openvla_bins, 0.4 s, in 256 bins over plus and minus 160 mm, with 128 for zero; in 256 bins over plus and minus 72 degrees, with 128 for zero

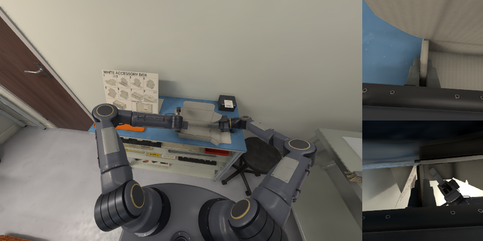R 195 26 834, -95 6 31, -16 76 -63, 2. L -4 36 842, 9 11 99, 99 13 -11, 9. Base. Head 8 50. Camera 702, 0 -64 -77

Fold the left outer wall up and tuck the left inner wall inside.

128 128 128 128 128 128 5 128 127 132 136 127 129 20 128 128 128 128 128
